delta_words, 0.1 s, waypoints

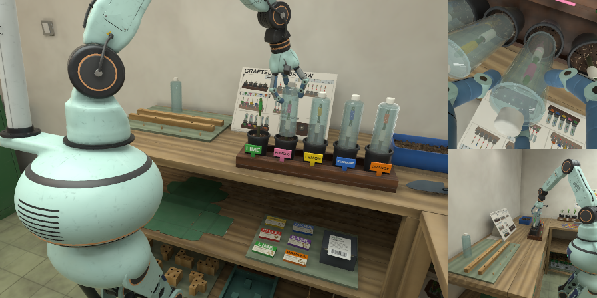R 220 227 1002, 31 94 14, -81 18 56, 54, tips 0 -35 146, 30 18 147, -31 18 147. Base. Camera 474, 1 39 92, 100 -2 0

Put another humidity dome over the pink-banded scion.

R left 2 down 8 close 14t500509498i489493496m511492497 B500500500
